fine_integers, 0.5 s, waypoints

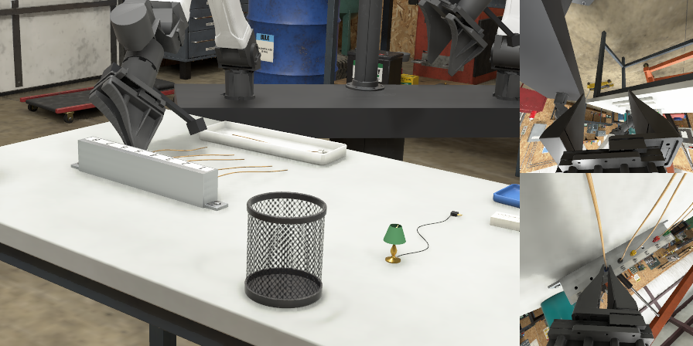R 609 -507 32, 81 -24 -54, 57 58 58, 8. L 270 68 109, 4 -62 -78, 97 21 -12, 75. Camera 1857 -494 389, -95 13 -30, 13 99 3
60906,-50704,3188,10897,18559,2757,767,26962,6824,10937,15936,20723,-6929,7500

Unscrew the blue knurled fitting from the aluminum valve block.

61167,-50410,3244,7715,22340,-6732,291,27013,6797,10924,15944,20727,-6931,7500
